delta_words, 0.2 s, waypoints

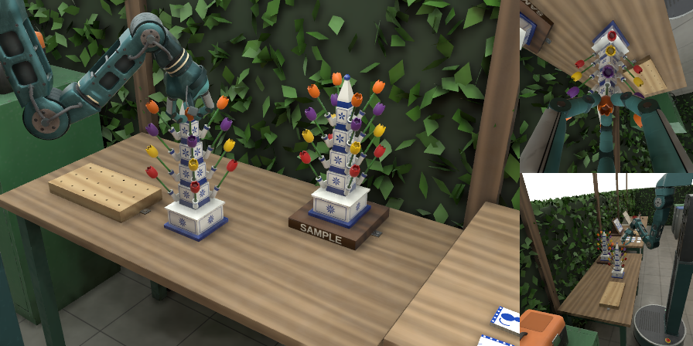R -169 482 1265, -5 85 52, -95 -19 23, 19, tips 0 -18 152, 14 8 152, -16 9 152. Base. Camera 836, -1 45 89, 100 1 0

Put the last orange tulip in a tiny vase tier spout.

R down 3 away 1 tipaway 0 close 15t500507497i489494494m510494495 B500500500
